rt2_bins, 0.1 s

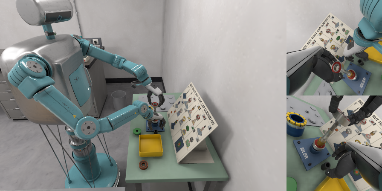R 548 -84 885, 0 0 -100, 92 39 0, 46, tips 15 16 124, 22 78 125, 4 78 125. L 547 -1 1004, 0 0 -100, -92 38 0, 40, tips 15 -18 124, 21 -73 126, 4 -72 126. Base. Camera 482 -778 1552, -1 85 -53, 100 -1 -3

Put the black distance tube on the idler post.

0 128 128 120 128 128 128 133 128 128 128 128 128 128 128 128 128 128 128 122 128 128 128 187 128 128 128 128 128 128 128 128 128 128 128 128
